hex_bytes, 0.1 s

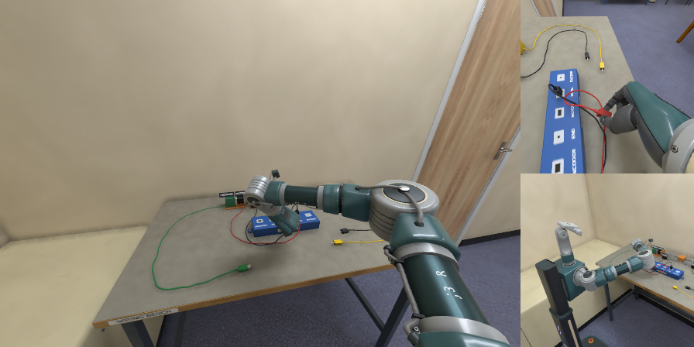R 93 428 515, -2 87 49, 92 21 -33, 0, tips 15 38 124, 16 60 125, 6 45 63, -10 42 56, -22 41 51. Base. Head -17 23. Camera 522, 0 39 92, 100 0 0

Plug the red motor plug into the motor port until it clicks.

7A78697CC81B85A952FEA800800800800800800800800800800800800800800800800800800800800
